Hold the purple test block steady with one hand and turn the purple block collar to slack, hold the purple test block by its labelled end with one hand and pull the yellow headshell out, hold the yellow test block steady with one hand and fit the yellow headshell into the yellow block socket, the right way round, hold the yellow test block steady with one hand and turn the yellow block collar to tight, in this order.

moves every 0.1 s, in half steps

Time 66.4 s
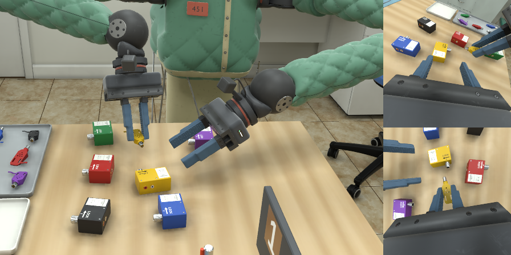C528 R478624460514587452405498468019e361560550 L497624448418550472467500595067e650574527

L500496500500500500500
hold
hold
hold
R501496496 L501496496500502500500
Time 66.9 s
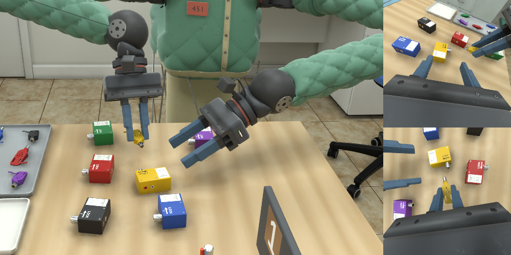C528 R477624460514587452405498469019e362560550 L497623447418550472467500595067e649575527

R500494492501500502500 L499494489
R497496481501502502500 L497494479499502502500
R497496472 L495494472499504502500
R498498477500502500500 L496496476
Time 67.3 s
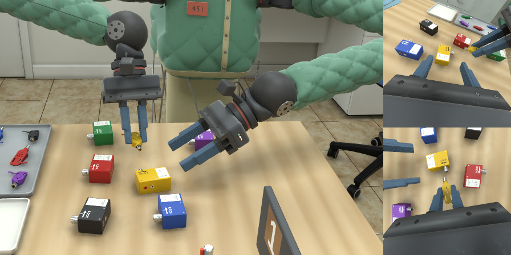C528 R477624456513587453405498470019e363560549 L496623443418550474469500595067e647580526

R500498485500502500500 L497496487
L499496496
hold
R501494502 L501496502
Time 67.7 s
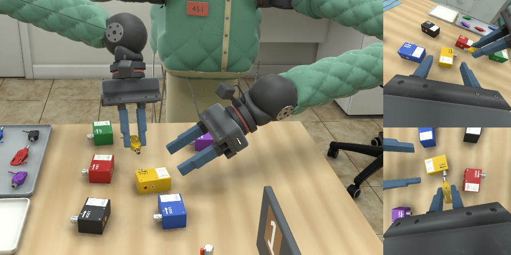C528 R477624454513587453404498470019e364560548 L496623441417550474470500595067e646581525

hold
L501498502
R501502502 L499504502
R501508502e509504490 L498510501
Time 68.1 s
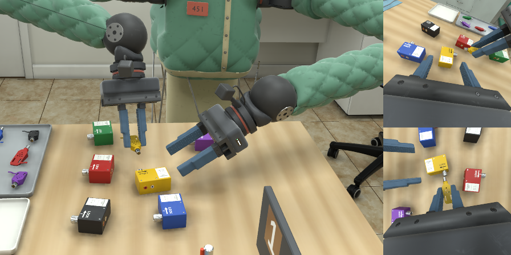C528 R477625454513587453404498471019e364561548 L495624441417550474470500595067e646582525

R502520501e509510488 L490524497
R502528501e510518486 L485534496
R502532499e510520486 L479538494
R503526497498500499500 L479530494
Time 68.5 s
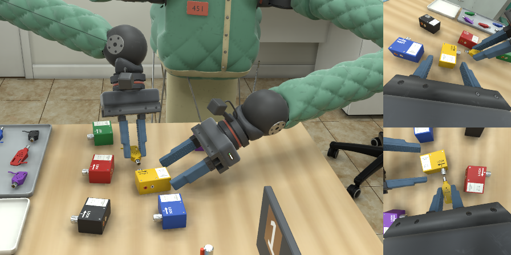C528 R477630454513587453404498471019e364562547 L493630439417550474470500595067e643585523

R503514497 L484516498
R502504499 L494502500
R504498501
hold
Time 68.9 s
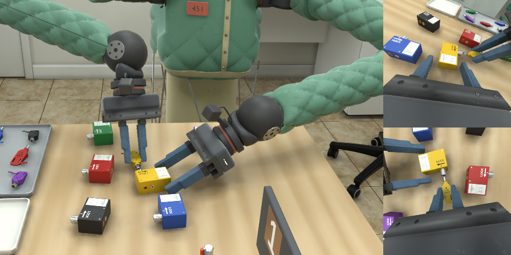C528 R477632453513587452404498471019e365563546 L490633439417550474470500595067e641587522

hold
L499498502
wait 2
R501496502 L501496502500500500460
L501496502500500500460
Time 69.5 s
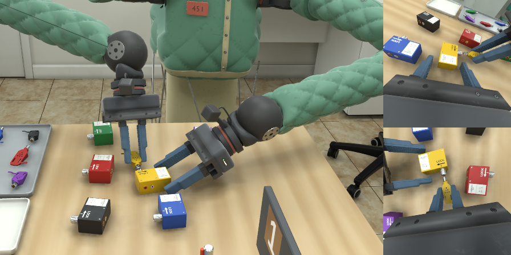C528 R477633453513587452404498471019e365563546 L490633439417550474470500595067e640587522

L501496502500500500460
L501496502498500499460
L501496502498500499460
hold
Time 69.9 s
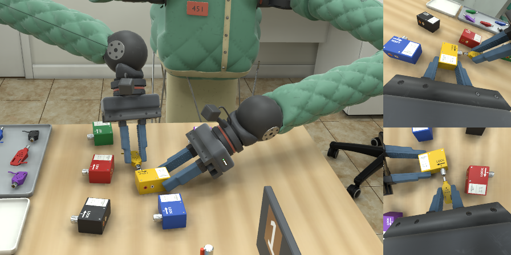C528 R477633453513587452404498471019e365563546 L490633439417550474470501595040e640587522

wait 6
R501498502
R501500502502500501500
hold
R502498499
R504496499
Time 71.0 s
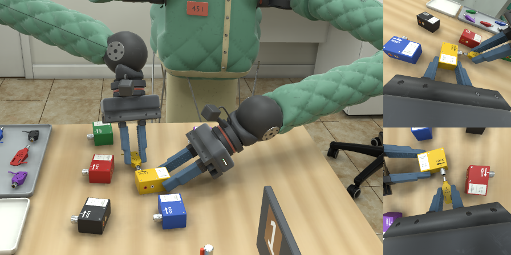C528 R477633453513587453404498471019e365563546 L490633439417550474470501595040e640587522

R505496497
R505496495
R504496493
R504496493
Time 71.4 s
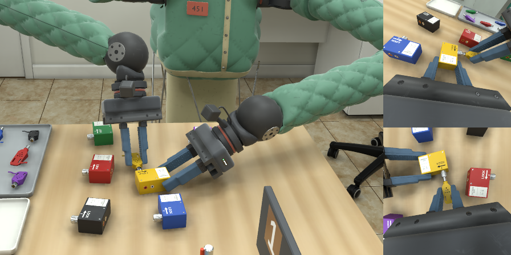C528 R477633451513587453404498471019e366564545 L490633439417550474470501595040e640587522

R504496493
R504496491
R504496491
R504496493
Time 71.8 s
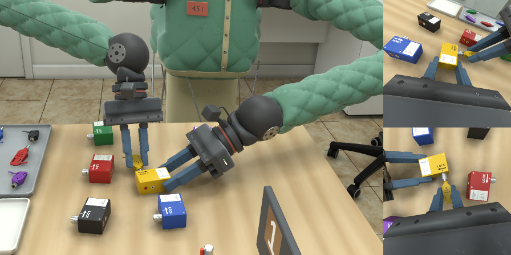C528 R478633450513588453404498470019e367564544 L490633439418550473469501595040e640586522

R504498493
hold
hold
hold
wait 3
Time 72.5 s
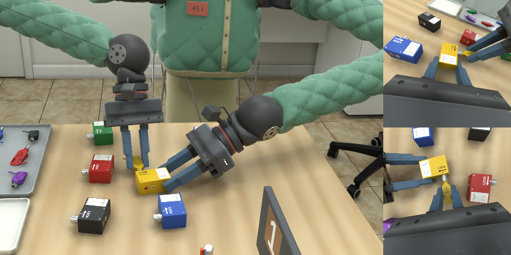C528 R478633449513587453404498470019e367564544 L490633438418550473469501595040e640586522

R502496499500500500510
R502496499500500500506
hold
R501498502 L501496502
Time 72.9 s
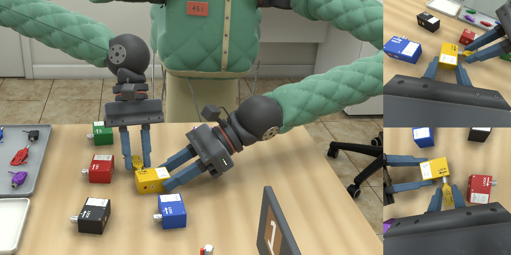C528 R478633448513588453404498470025e368564543 L490633439417550474470501595040e640586522

hold
hold
R501496502502500501500
R502496501506500502500
R503494497517500498500
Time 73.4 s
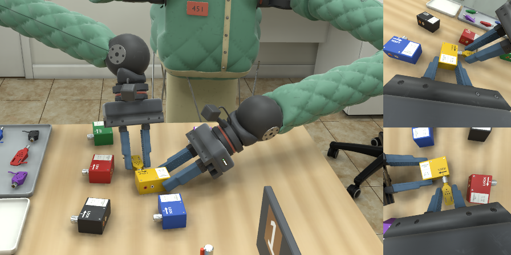C528 R478633448512588455404498470025e368564543 L490633439417550474470501595040e640587522

R503494495535498495500
R504494493546496481500
R506496491551494462500
R504496491549492449500e505564487
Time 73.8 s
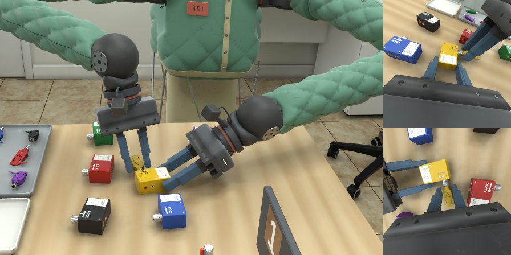C528 R479632447526595482406520470025e370567540 L490633439417550474470501595040e640586522

R504496491545490448500
R506498491538490456500
R508500492531488467500
R507498496522490481500
